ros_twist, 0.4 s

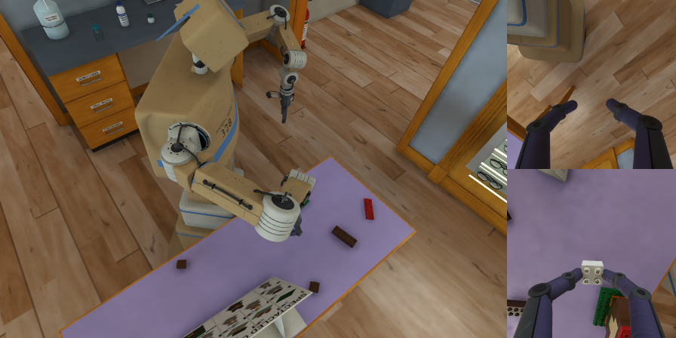R 344 -234 795, 1 0 -100, -87 50 -1, 25, tips 0 -20 145, 0 21 146. L 280 343 807, 0 0 -100, -13 99 0, 43, tips 0 31 146, 0 -29 147. Base. Camera 279 -765 1861, -7 59 -80, 99 14 2

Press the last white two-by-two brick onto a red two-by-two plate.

right_twist: {linear: {x: -0.014, y: 0.222, z: 0.105}, angular: {x: 0.00, y: 0.00, z: -0.19}}
right_gripper: {position: 0.010}
right_thumb: {thumb_x: 0.000, thumb_y: 0.000, thumb_z: 0.000}
right_index: {index_x: 0.000, index_y: 0.000, index_z: 0.000}
left_twist: {linear: {x: 0.000, y: 0.002, z: -0.001}, angular: {x: 0.00, y: 0.00, z: 0.00}}
left_gripper: {position: 0.044}
left_thumb: {thumb_x: 0.000, thumb_y: 0.000, thumb_z: 0.000}
left_index: {index_x: 0.000, index_y: 0.000, index_z: 0.000}
cmd_vel: {linear: {x: 0.000, y: 0.000}, angular: {z: 0.000}}
